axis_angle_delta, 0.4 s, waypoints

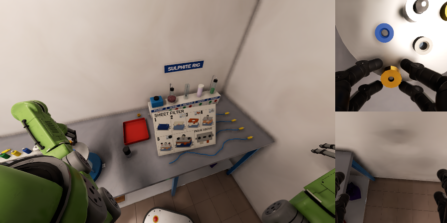R 425 -611 1120, 33 -47 -82, -82 -57 0, 126, tips 18 -74 147, 18 74 147, -18 74 147, -18 -74 147. L 322 622 1009, 0 0 -100, -72 69 0, 24, tips 19 20 146, 18 -20 146, -18 -20 146, -18 20 146. Base. Camera 112 18 1585, 69 15 -70, 21 -98 0

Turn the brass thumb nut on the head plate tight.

right position: 0.0 0.0 0.0; thumb: 0.0 0.0 0.0; index: 0.0 0.0 0.0; middle: 0.0 0.0 0.0; ring: 0.0 0.0 0.0
left position: -0.1 0.0 0.0; rotation: 0.00 0.00 1.00 55.0; gripper: 2.4; index: 0.0 -0.1 0.0; middle: 0.0 -0.1 0.0; ring: 0.0 0.0 0.0
base: 0.0 0.0 0.0
